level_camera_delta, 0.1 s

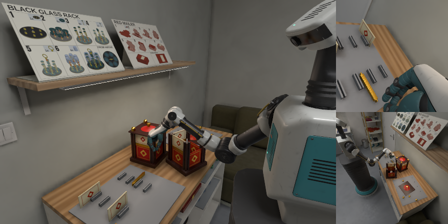R -67 529 911, -1 100 -5, -100 -2 -3, 0, tips 15 40 124, 24 53 126, 6 55 125, -10 40 62, -21 39 56. Base. Camera 724, 0 33 94, 100 0 0

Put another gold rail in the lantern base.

R476528495507513500521t500488501i500512500m500510500r500501503l500500503 B500500500
